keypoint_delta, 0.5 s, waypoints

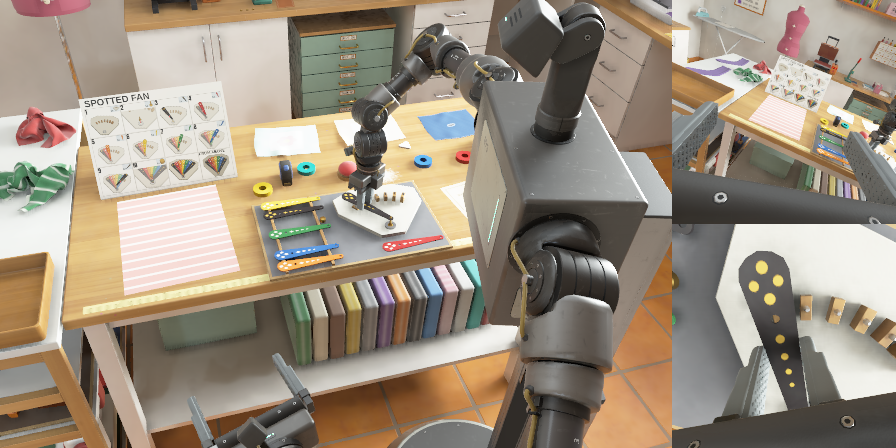R 93 1090 1361, -4 100 3, 63 0 77, 28. L -121 677 459, -49 9 87, 86 -9 49, 110. Camera 1152, 1 65 76, 100 -1 0

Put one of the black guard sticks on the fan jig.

R500517500518500522483500479 L500500500
